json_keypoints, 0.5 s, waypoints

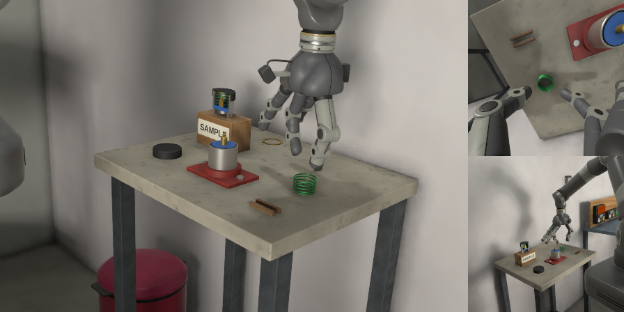R 621 -149 878, -1 1 -100, 23 97 1, 54, tips 0 -40 176, 30 124 157, 0 37 178, -30 125 157. Base. Camera -20 -857 1187, 54 78 -33, 83 -55 4
{"arm": {"points": [622.0, -149.4, 997.7, 612.5, -184.4, 877.5, 629.1, -112.7, 877.8], "thumb": [0.0, -39.6, 175.8], "index": [30.3, 124.2, 156.9], "middle": [0.0, 37.4, 178.1], "ring": [-30.3, 124.7, 157.1]}, "base": [0.0, 0.0, 0.000]}

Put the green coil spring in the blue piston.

{"arm": {"points": [622.6, -149.2, 952.4, 612.6, -185.0, 832.5, 631.6, -113.9, 832.3], "thumb": [0.0, -39.3, 175.6], "index": [30.3, 123.8, 157.4], "middle": [0.0, 37.5, 178.0], "ring": [-30.3, 124.0, 158.0]}}
